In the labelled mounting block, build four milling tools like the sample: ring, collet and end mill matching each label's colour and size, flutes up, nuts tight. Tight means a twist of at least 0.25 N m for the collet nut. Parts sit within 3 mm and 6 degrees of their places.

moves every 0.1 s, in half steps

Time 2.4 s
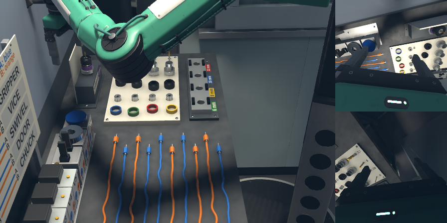C536 R470654652501600500537500593110e556632636 L426643521501600500537500593110e478601445

R502498499 L502498501
B498503503
B493511511
B487523522
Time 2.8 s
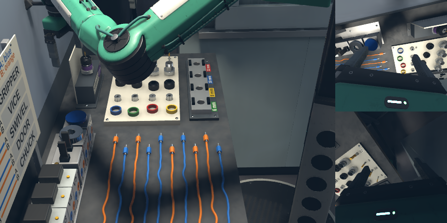C536 R468655648501600499535501594110e555632633 L427643516501600499535501594110e480601442

B480534532
B474542541
R503494489 B469549548
B467553553
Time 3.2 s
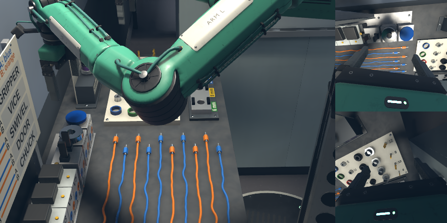C536 R460654607501600500523500597110e548633608 L435643471501600500523500597110e495601409

B466555555
L503498503 B466554554
B467551551
B471545545
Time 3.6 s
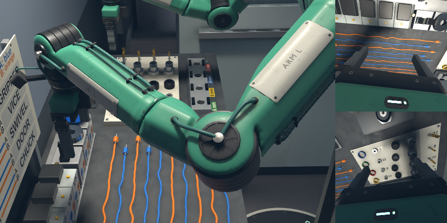C536 R456654560501600500508500600110e542632574 L452643421501600500508500600110e521601369

B477538538
B484528528
B490517517
hold
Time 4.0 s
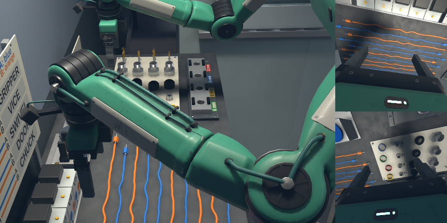C536 R456654538501600501501499600110e541632555 L463643400501600501501499600110e538601349

hold
hold
hold
hold
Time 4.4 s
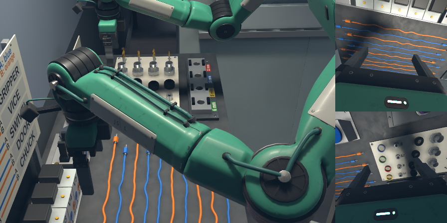C536 R456654539501600500501500600110e541632554 L462643401501600500501500600110e538601349

hold
hold
hold
hold
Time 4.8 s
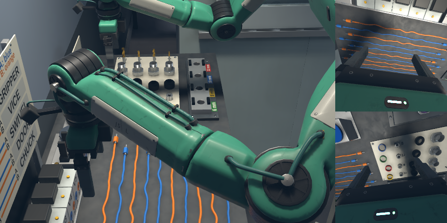C536 R456654538501600500501500600110e541632554 L463643400501600500501500600110e539601349

hold
hold
R502498501
R500498506501500502500
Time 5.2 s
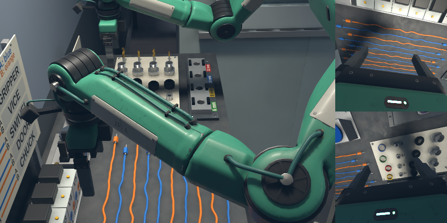C536 R456654539501600500501500600110e541632554 L463643401501600500501500600110e538601349

R496496514502500506500e498492523
R494496521505500509500e499490540
R493496527505500511500e501486552
R492498531506498513500e503482562
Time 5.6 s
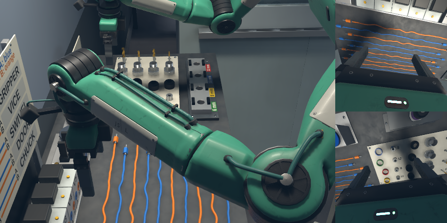C536 R454654543494600504501496600110e542631562 L463643401501600500501500600110e538601349

R494498537504498513500e507476573
R499502540504498513500e511472582
R506508542503498512500e515466587
R515514544503500510500e521460592
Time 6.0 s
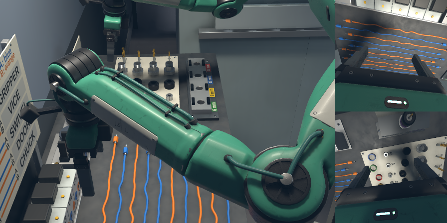C536 R454655551485599507500493600110e545625579 L463643401501600500501500600110e538601349

R525520549502500506500e526454595
R538526551499500504500e530448595
R549532554496504501500e536444594
R558536556495506497500e538440587
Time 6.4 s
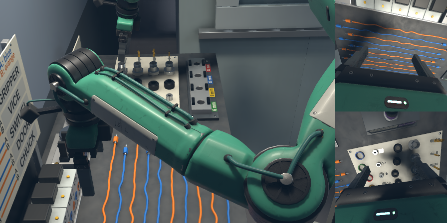C536 R462662562483598507502493600110e553615600 L463643401501600500501500600110e538601349

R567536560494508493500e540436580
R576536561493512492500e542434573
R582536559493514490500e544436564
R584534559494516487500e542438557
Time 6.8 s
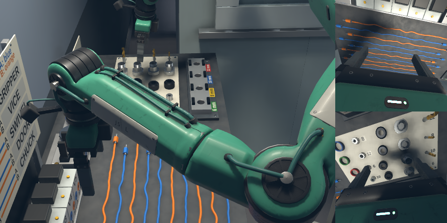C536 R478670575490599504510497599110e563601616 L463643401501600500501500600110e538601349

R583528555494516487500e539442549
R577522550495516489500e536448539
R568516541493514492500e532456530
R556512534496514493500e525466522
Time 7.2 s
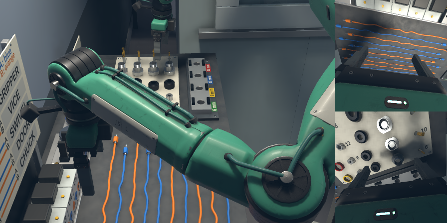C536 R493674585497600501521500598110e571589626 L463643401501600500501500600110e538601349

R543508525496512493500e517476516
R529504514
R514500506499502498500
hold
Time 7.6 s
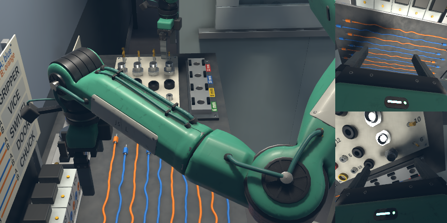C536 R498676588500600500526500597110e575585628 L463643401501600500501500600110e538602349

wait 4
R503496497
hold
hold
R504502499500500500460
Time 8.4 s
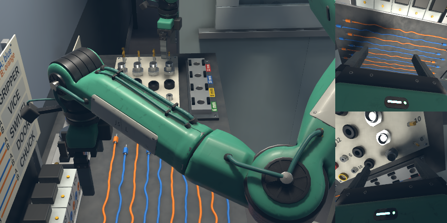C536 R498675588500600500526500597110e575585628 L463643401501600500501500600110e538602349

R502518501500500500460
R502538501500500500460
R502546501501500502463
R502542501
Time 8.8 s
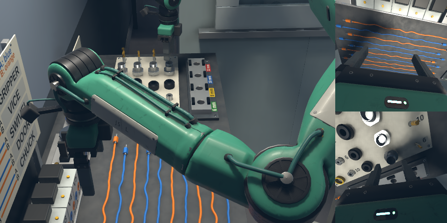C536 R498682588500600500526500597043e574588627 L463643401501600500501500600110e538602349

R502524499
R504508499502500499500
R502498499
hold
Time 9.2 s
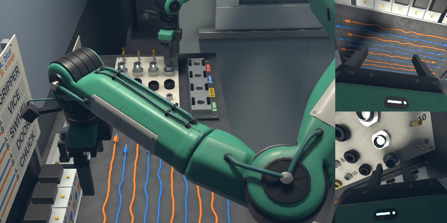C536 R498686588500600501526499597043e573590626 L463643401501600500501500600110e538602349

R502500499
R501520498
R501538498
R499536498
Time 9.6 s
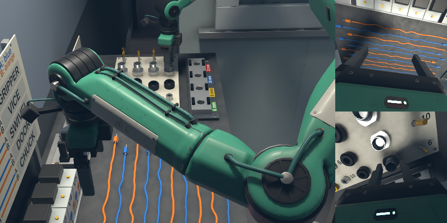C536 R498691588500600500526499597043e573592625 L463643401501600500501500600110e538602349

R500522500
R502510499
hold
hold
